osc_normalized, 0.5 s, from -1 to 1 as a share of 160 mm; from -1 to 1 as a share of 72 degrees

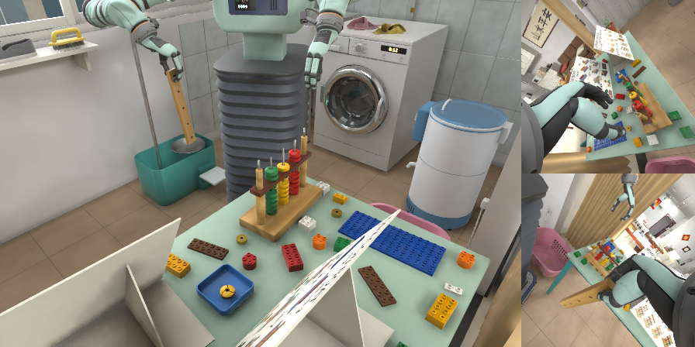R 377 -165 1017, -4 8 -100, 34 94 7, 6, tips 10 27 104, 15 45 104, 6 45 104. L 406 216 1037, 0 -1 -100, -98 17 0, 45, tips 12 -10 105, 20 -68 105, 5 -67 106. Base. Camera 1239 277 1320, -81 -20 -55, -22 98 -3

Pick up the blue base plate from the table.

[0.003, 0.005, 0.000, 0.000, 0.000, 0.000, 1.00, 0.000, 0.000, 0.000, 0.015, 0.049, 0.035, 0.002, 0.033, 0.031, 0.003, 0.005, -0.002, 0.000, 0.000, 0.000, -0.11, 0.000, 0.000, 0.000, 0.000, 0.000, 0.000, 0.000, 0.000, 0.000, -0.184, 0.432, -0.101]
